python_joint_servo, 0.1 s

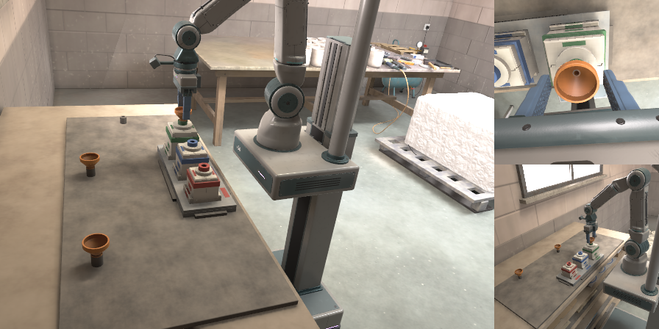R joints 15 0 12 131 0 49 -1, 385 -20 174, 0 0 -100, -4 -100 0, 64. Torso joints 527. Base. Camera 698 1131 614, -38 -81 -45, -92 38 10
arm.servo_j([0.263, -0.003, 0.201, 2.286, 0.000, 0.861, -0.019])
arm.gripper.move(0.064)
torso.move(0.527)
base.move(0.000, 0.000, 0.000)

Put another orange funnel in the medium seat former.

arm.servo_j([0.263, -0.010, 0.201, 2.281, 0.002, 0.872, -0.021])
